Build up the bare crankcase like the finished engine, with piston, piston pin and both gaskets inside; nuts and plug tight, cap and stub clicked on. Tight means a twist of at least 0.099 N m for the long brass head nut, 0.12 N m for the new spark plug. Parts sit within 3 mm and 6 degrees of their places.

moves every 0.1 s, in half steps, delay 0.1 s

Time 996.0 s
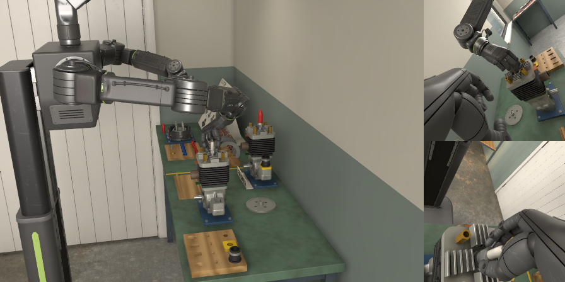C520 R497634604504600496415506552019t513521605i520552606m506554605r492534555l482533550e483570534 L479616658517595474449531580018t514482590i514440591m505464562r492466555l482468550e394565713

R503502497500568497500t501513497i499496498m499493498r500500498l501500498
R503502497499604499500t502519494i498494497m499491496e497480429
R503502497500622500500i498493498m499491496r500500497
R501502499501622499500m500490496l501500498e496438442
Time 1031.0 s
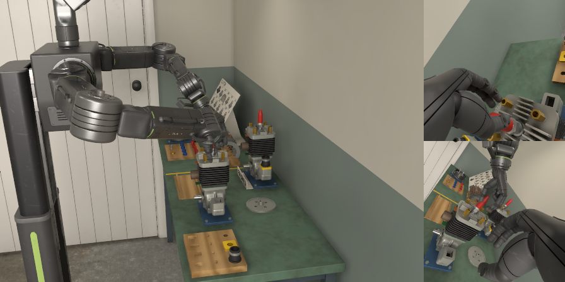C520 R498616546506595530520469593030t513518604i520561605m505561605r492533556l482533550e440562465 L499625602497600502409497541036t513486604i520438605m506437605r492466554l482467548e450565680

Lt500497500l500500501
Lt502490501l500500502
Lt502490501
hold
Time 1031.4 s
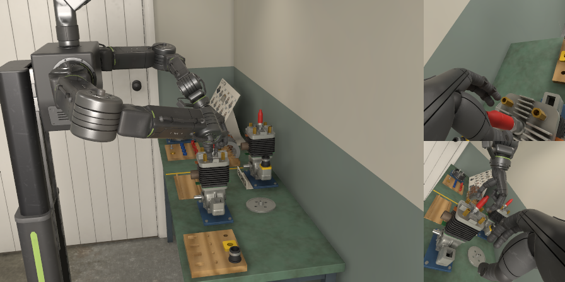C520 R498617546506595530520469593030t513518604i520561605m505561605r492533556l482533550e439562464 L499625602497600501409497541038t512488604i520437605m505437605r492467556l482467549e450565680

hold
hold
L496496507499500496500
L494492511497500494500
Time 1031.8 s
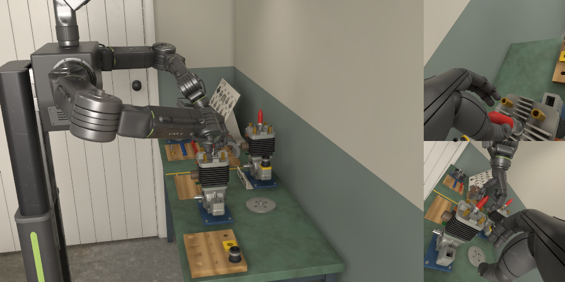C520 R498617546506595530520469593030t513518604i520561605m505561605r492533556l482533550e439562464 L499625602497600501409497541034t512484604i520437605m505437605r492467556l482467550e450565680

L493490516
L493490516
L496492513
hold
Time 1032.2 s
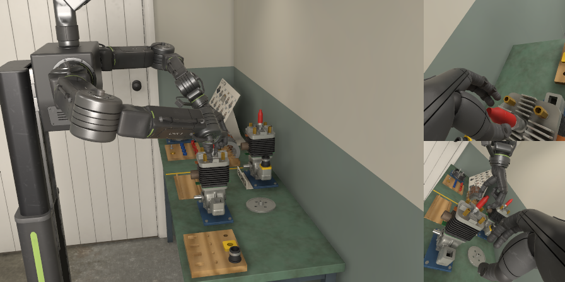C520 R498617546506595530520469593030t513518604i520561605m505561605r492533556l482533550e439562464 L498623604500600500409500541034t512484604i520437605m505437605r492467556l482467550e448565683

hold
hold
L497500500t500498500i500502500m500502500
Lt501497500i500501500m500501500r500500499
L496502501t501491499i500504500m500504499r500500498l501500499
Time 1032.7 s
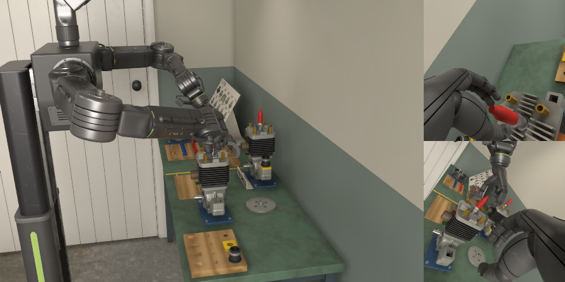C520 R498617546506595530520469593030t513518604i520561605m505561605r492533556l482533550e439562464 L499623604500600500409500541033t512484604i520438605m505438605r492467556l482467550e448565683

Lt500497500m500504500r499500500l501500500
Lt500496500i500504500m500504500
Lt500498501i500504501m500504501r500500501
Lt500497500i500504500m500504500
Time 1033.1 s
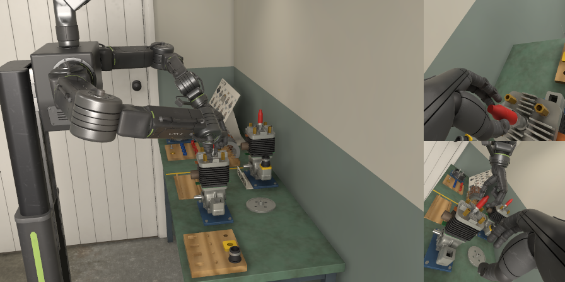C520 R498617546506595530520469593030t513518604i520561605m505561605r492533556l482533550e439562464 L498624604500600500409500541023t513478604i520442605m505442605r491467555l482467550e448565683

L497498500t500496500i500505500m500504500
Lt500495500i500506500m500505500
Lt500501500m500505500
Lt500501500i500505500m500505500
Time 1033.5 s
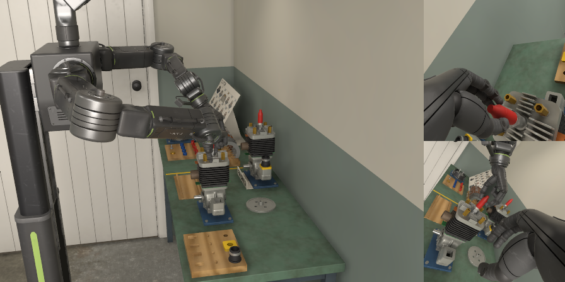C520 R498617546506595530520469593030t513518604i520561605m505561605r492533556l482533550e439562464 L498624604500600500409500541016t513476605i520447606m505447605r492467556l482467550e448565683

Lt500496499i500502499m500501499
Lt501487497i499504498m500503498r500500499l500500499
Lt502480494i499506497m500505497r500500497l500500498
Lt503477492i499509497m500508496
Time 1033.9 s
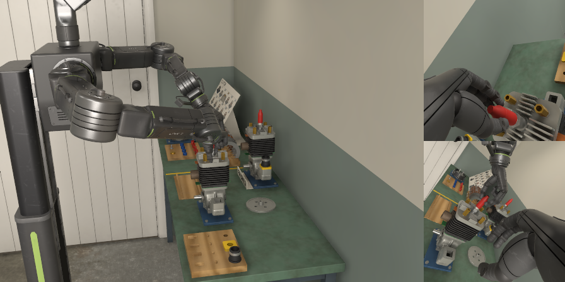C520 R498617546506595530520469593030t513518604i520561605m505561605r492533556l482533550e439562464 L498624604500600500409500541013t512475605i520449605m505449605r492467555l482467549e448565683

Ll501500498
Lt503480493r500500498l501500498
L499496501i498509497r500500498
L499494501r500500498l500500498
hold
Lr500500498l500500498
hold
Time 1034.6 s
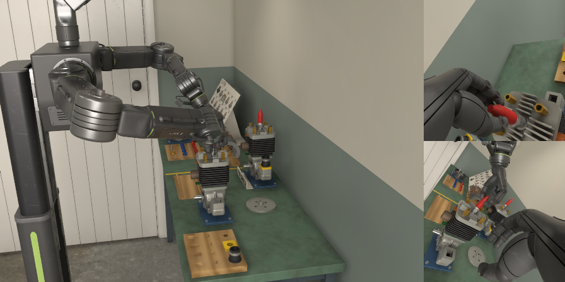C520 R498617546506595530520469593030t513518604i520561605m505561605r492533556l482533550e439562464 L498623604500600500409500541012t513475605i520450605m505449605r492467550l482467545e448565683

hold
R501522499490512501500t500494500i500506500m500506500 Lt501489497i499504498m500504498
R507548496482526504500t500489500i500511500m500511500 L499498501t499500500i500501500m500501500r500500501l500500501
R511566494476536507500 Lt500501500i500499500m500499500
R511570494475540509500 Lt500501500i500498500m500498500
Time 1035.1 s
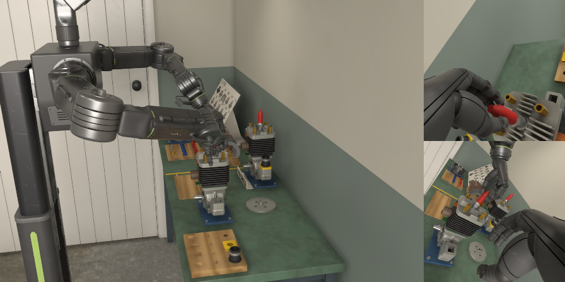C520 R499622545506597523529476593044t513512604i520568605m506568605r492533556l482533550e441562465 L498623604500600500409500541014t512476605i521449605m505449605r492467550l482467545e448565683

R511570494476540510500 L497494500t500501500i500497500m500497500
R513570493479540510500e535504521 L496488501t500502500i500497500m500497500
R514572491480542511500 L496476501t500508499i500491500m500492500r500500502l500500501
R514576491482544510500 L497464503t501507499r500500503l500501502e500476503
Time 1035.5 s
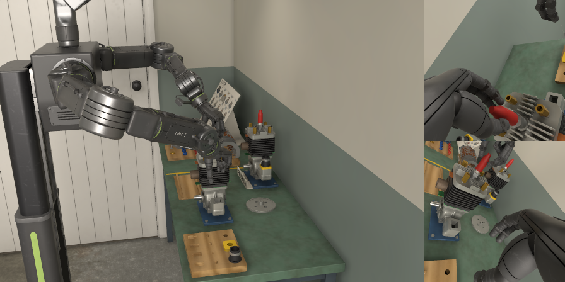C520 R502635544504600509551491586052t513507604i520571605m506571605r492533556l482533550e447562468 L499622604500600500409500541020t512478605i521446605m505446605r492467550l482467545e448565683

R516578490484544510500 L497446500t500504499m500494500e500464503
R516582490489546509500e533540527 L496438507499502499500r500499503l501501502e492460509
R516584487492546509500 L485450538497512494500t500499500i499499500
R514586489494548506500 L470474575494522489500l500500501
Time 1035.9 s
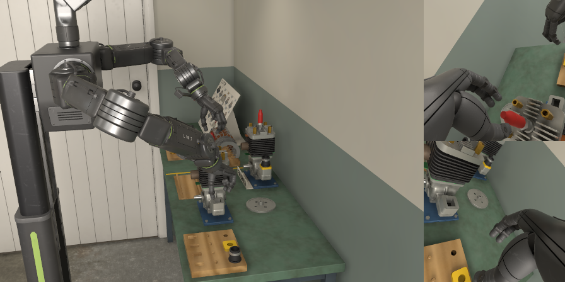C520 R505649542498600500572502570052t513507604i520571605m506571605r492533556l482533550e452568473 L498613605500600500409500542032t512484604i521439605m505439605r492467554l482468548e446559685

R514586489496548501500 L461490605491530486500l500500501
R514586489497548500500 L458498616490534484500r499500501
R514586486499548496500 L458500619489534486500
R514586483500548494500 L458500616489534486500l500499501
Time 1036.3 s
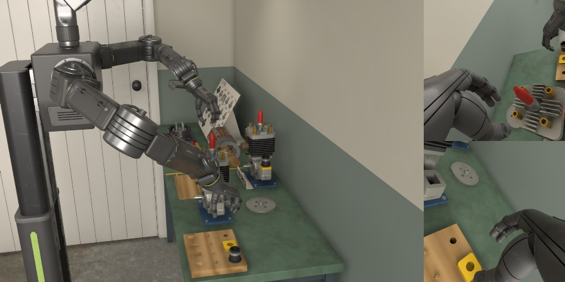C520 R508664539496600498588505547052t513507604i520571605m506571605r492533556l482533550e455579477 L492611621508599495418510557032t513483604i520438605m505439605r492466555l482468549e427560702

R514584483501548493500 L459500615487534487500
R513578484503544492500 L459500615487534487500
R507552490501530493500e503544523 L461504616486534489500
R503526494 L461508613486532489500
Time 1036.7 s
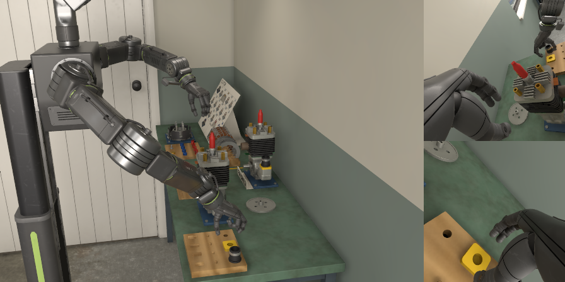C520 R510678537499600500598501522052t513507604i520571605m506571605r492533556l482533550e454590481 L485611641514598485433521571032t513483604i520438605m505439605r491466556l482467550e405562712

R500506497 L466518599486530489500
L472528579489524492500
L483526548493516496500
L492514523497508497500
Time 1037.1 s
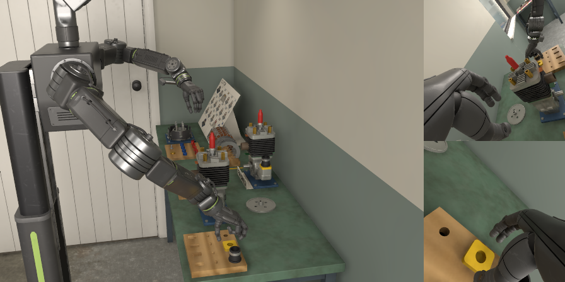C520 R511680537500600500598500518052t513507604i520571605m506571605r492533556l482533550e455590482 L480615657517595475447530579032t513483604i520438605m505439605r491466556l482467550e394565713

hold
L499500499
hold
hold
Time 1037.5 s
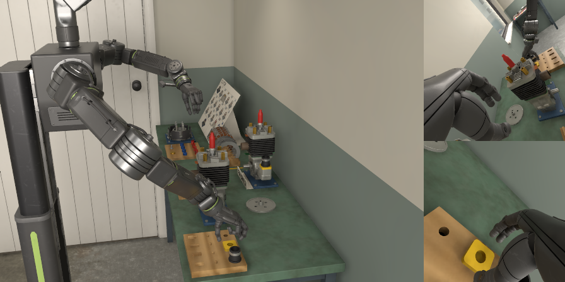C520 R511680537500600500598500518052t513507604i520571605m506571605r492533556l482533550e455590482 L479616659517595474449531580032t513483604i520438605m505439605r491466556l482467550e394566713

hold
R497498500 L499500499
R497498503
L497500497
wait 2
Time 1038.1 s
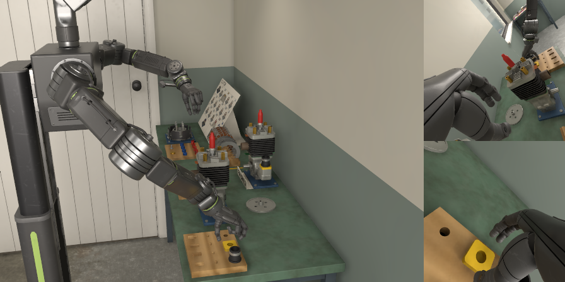C520 R511680537500600500598500518052t513507604i520571605m506571605r492533556l482533550e455590482 L479616659517595474449531580032t513483604i520438605m505439605r491466556l482467550e394566713

hold
R499506499
R500514497
R499520499
R500522500
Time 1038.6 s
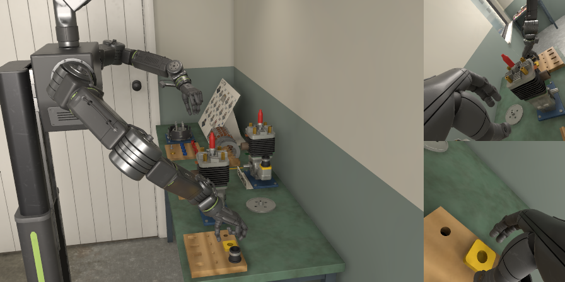C520 R511682537500600500598500518052t513507604i520571605m506571605r492533556l482533550e455591483 L479616658517595474449531580032t513483604i520438605m505439605r491466556l482467550e394566713

R499520499
R499520499
R497514500
R500508500
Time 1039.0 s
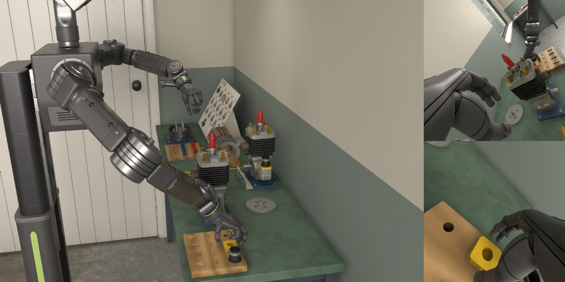C520 R511685537500600500598500518052t513507604i520571605m506571605r492533556l482533550e455594484 L479616658517595474449531580032t513483604i520438605m505439605r491466556l482467550e394566713

R499504499
hold
hold
Rt500504500i500497500m500497500
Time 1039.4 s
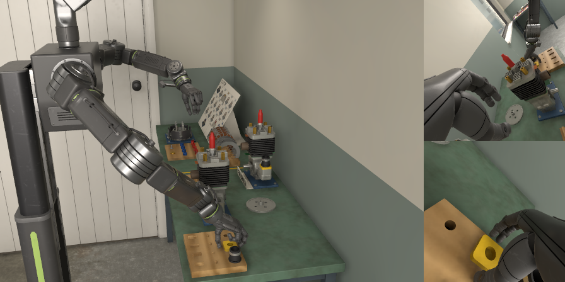C520 R511686537500600500598500518052t513507604i520571605m506571605r492533556l482533550e455594484 L479616658517595474449531580032t513483604i520438605m505439605r491466556l482467550e394566713

Rt500506500i500494500m500495500
hold
Rt500505500i500495500m500498500
Rt500504500i500495500m499500500
Rt500504500i500495500
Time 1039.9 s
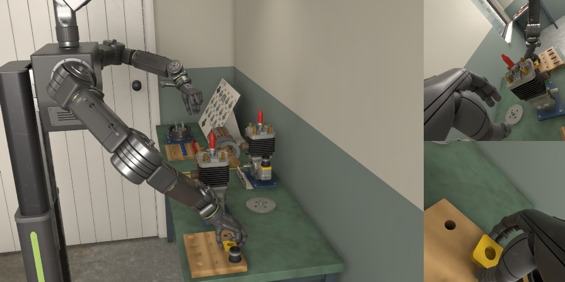C520 R511686537500600500598500518041t513513604i520564605m505569605r492533556l482533550e455594484 L479616658517595474449531580032t513483604i520438605m505439605r491466556l482467550e394566713

Rt500504500i500501500
Rt500504500i500501500
Rt500502500i499498500m501499500
Rt500507499i499494499m501496499r500501498l500500499
Rt501511498i499491499m500493499r500500497l501500498
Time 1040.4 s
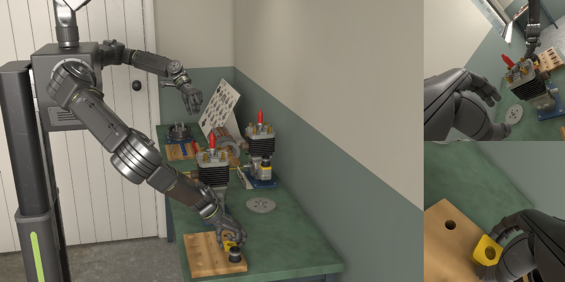C520 R511686537500600500598500518040t513514605i520565605m505569605r492533556l482533550e455594484 L479616658517595474449531580032t513483604i520438605m505439605r491466556l482467550e394566713

Rt501513498
R500498500t501513498i499491499m500495500r500500498l501501498
R497494500i499490498m500495499r500500498l501500498
R497488500t501513497r500500498
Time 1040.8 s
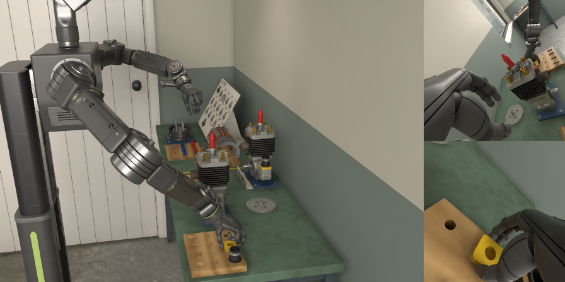C520 R511686537500600500598500518036t512516604i520564605m505565605r492534553l483533548e455594484 L479616658517595474449531580032t513483604i520438605m505439605r491466556l482467550e394566713

R499482499r500500498l500500498
R497476500
R499472499i500491499m500496499r500500498l500500498
R497470500
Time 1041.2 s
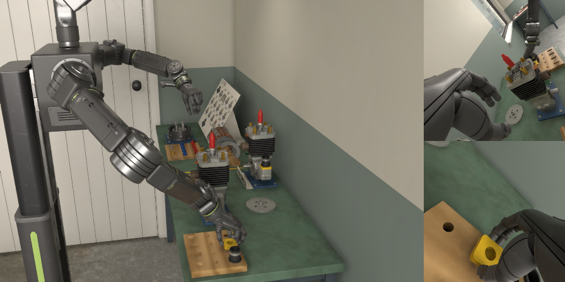C520 R511683537500600500598500518036t512515604i520563605m505564605r492534550l482533546e455592483 L479616658517595474449531580032t513483604i520438605m505439605r491466556l482467550e394566713

R499470499r500501498l500501498
R500472500
R500480500
hold
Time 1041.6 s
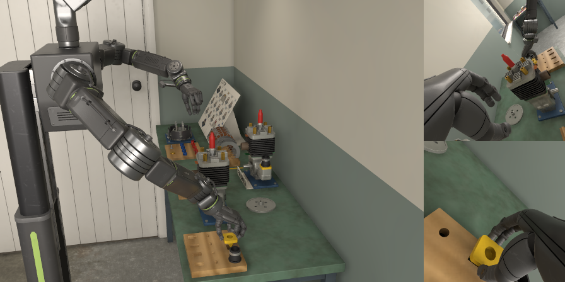C520 R511678537500600500598500518036t512516604i521563606m505564605r492534548l482534544e454590481 L479616658517595474449531580032t513483604i520438605m505439605r491466556l482467550e394566713

Rr500501499l500501499
hold
hold
R493484533503502503500e516496513
R487470566504502504500e525496523
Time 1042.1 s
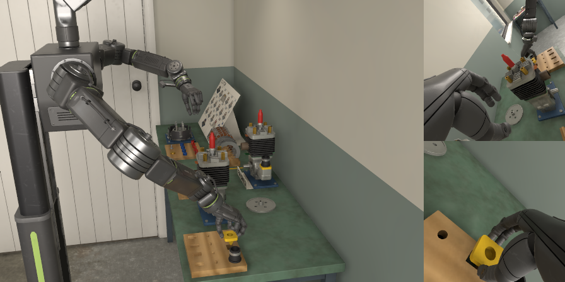C520 R511678537500600500598500518036t512516604i521563606m505564605r492535547l482535543e455589481 L479616658517595474449531580032t513483604i520438605m505439605r491466556l482467550e394566713

R482456600508502506500e534498534
R479450615508502506500
R479446620510502507500
R479448620510502507500t503514498i498491498r499501499
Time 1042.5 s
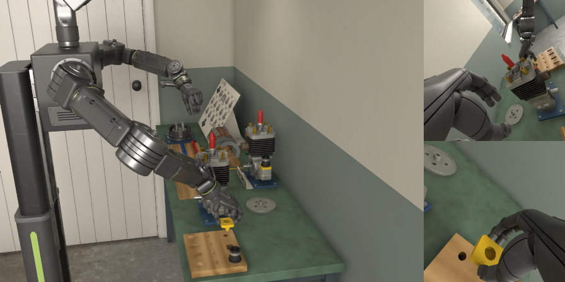C520 R508670554497600504599502517036t512516604i521563606m505564605r492535547l482535543e460590488 L479616658517595474449531580032t513483604i520438605m505439605r491466556l482467550e394565713

R478450619510502507500e541508561
R479458615510502507500e541508566
R480478599508502506500
R486498574
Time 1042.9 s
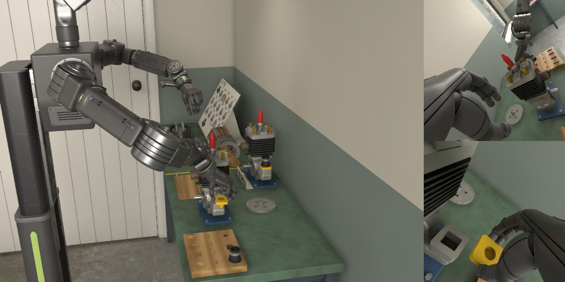C520 R504662575492599510599506515036t513516604i520563605m505564605r491536547l482535543e467591498 L479616659517595474449531580032t513483604i520438605m505439605r491466556l482467550e394565713

R492506542504500501500
hold
R497502503t500514497
hold
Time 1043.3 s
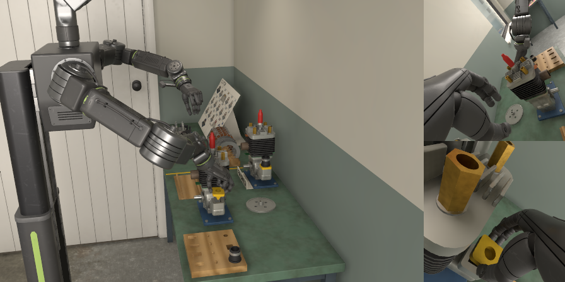C520 R503663582491599512599507515036t513516605i520563605m505564605r491536547l482535543e468594503 L479616659517595474449531580032t513483604i520438605m505439605r491466556l482467550e394565713

hold
R497504497500496500500
R499508496500494500500
R497510494500494500500
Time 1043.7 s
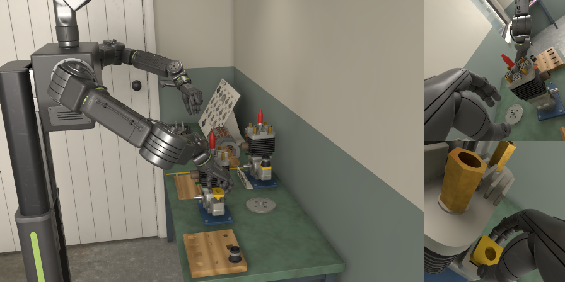C520 R502664583491599512598507516036t512516604i520563605m505564605r491536547l482535543e468594502 L479616659517595474449531580032t513483604i520438605m505439605r491466556l482467550e394565713

R499508496
R500506494
R503504494
R503504494497500497500
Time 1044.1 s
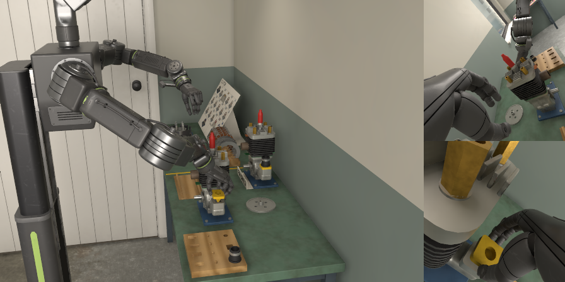C520 R503665582491599512598507519036t512516604i520563605m505564605r491536547l482535543e468594502 L479616659517595474449531580032t513483604i520438605m505439605r491466556l482467550e394565713

R500508497496500493500
R496512501491500492500
R493514504489502489500
R493514504489502489500
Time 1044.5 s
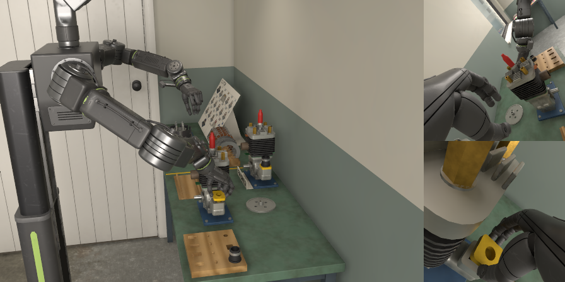C520 R503667582494599509598504518036t512516604i520563605m505564605r491536547l482535543e468596504 L479616659517595474449531580032t513483604i520438605m505439605r491466556l482467550e394565713

R492516503489500489500
R493516501490500493500
R496516499492500497500
R499512499
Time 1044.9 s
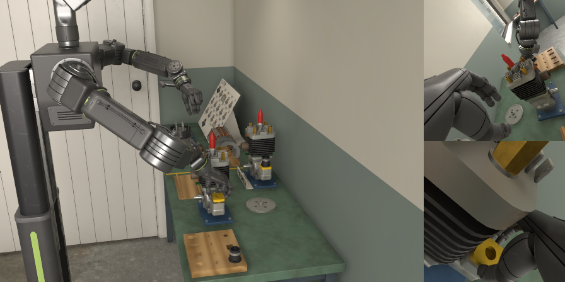C520 R502669583500600502598499518035t512516604i520563605m505564605r491536547l482535543e468598507 L479616659517595474449531580032t513483604i520438605m505439605r491466556l482467550e394565713

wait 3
Rt501510498i500493499m500497499
Rt500503500i500498500m500499500
Rt500499500i500501500m500501500
Rt500499500i500502500m500502500
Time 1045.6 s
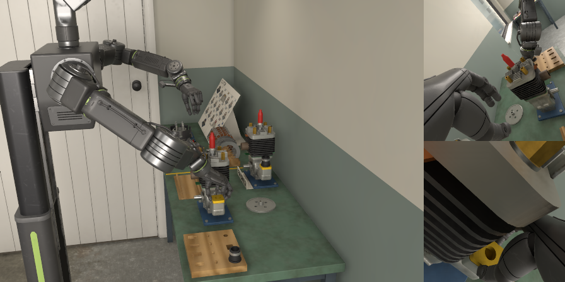C520 R502670583500600501598500518038t513514604i520564605m505565605r491536547l482535543e468598508 L479616659517595474449531580032t513483604i520438605m505439605r491466556l482467550e394565713

R497502497t500499500i500502500m500502500
Rt500498500i500502500m500503500
Rt500494500i500505500m500505500r500499501l500500501
Rm500504501
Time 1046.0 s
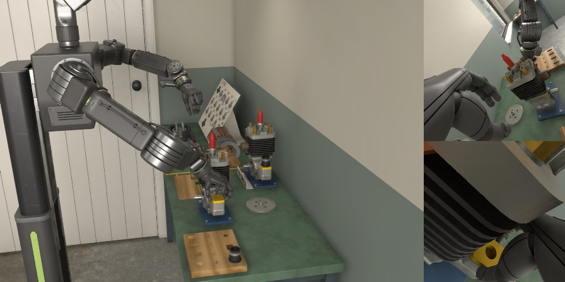C520 R502671583500600501598500518043t512512604i520567605m505568604r491536547l482535543e468598508 L479616659517595474449531580032t513483604i520438605m505439605r491466556l482467550e394565713

Rt500496500r500498505l500498504
Rr500499504l500499503
R499496499l501499505
R499488499r500500502e506488500
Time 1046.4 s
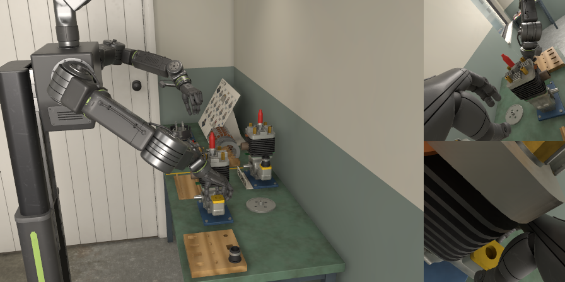C520 R502670583500600501598500518050t512508604i520570605m506571605r491534551l481534547e468598508 L479616659517595474449531580032t513483604i520438605m505439605r491466556l482467550e394565713

R499476499l501499503
R500462497r500500502
R499454493t500501500r500500503
R501456473t500506500i500497500m500497500r500500502
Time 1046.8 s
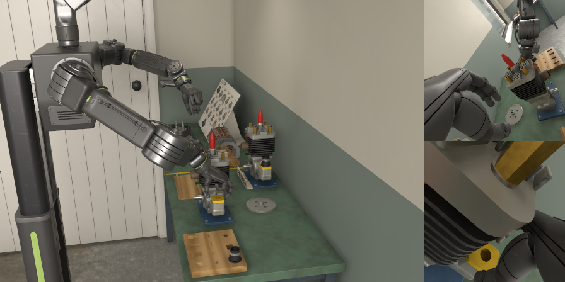C520 R502665583500600501598500518050t512508604i520570605m506571605r491534554l482533549e469595507 L479616659517595474449531580032t513483604i520438605m505439605r491466556l482467550e394565713

R507466448t500502500i500498500m500498500r500500502
R513488417t500506500i500497500m500497500r500500501e480470432
R515508397t500499500i500501500m500500499e472472427
R518522385i500501500m500501500
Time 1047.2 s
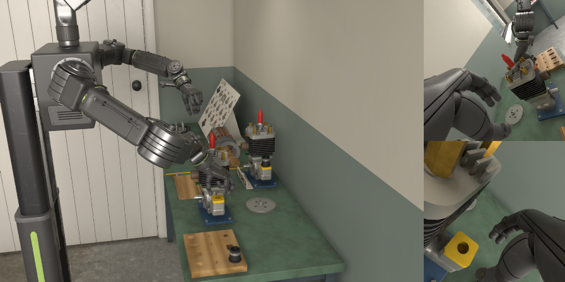C520 R504662571500600501598500518043t513512604i520568605m505568605r491534555l482533550e466591496 L479616659517595474449531580032t513483604i520438605m505439605r491466556l482467550e394565713

R518528383i500501500m500501500
R518530383
R517532384
R517532384499498499500e462480451
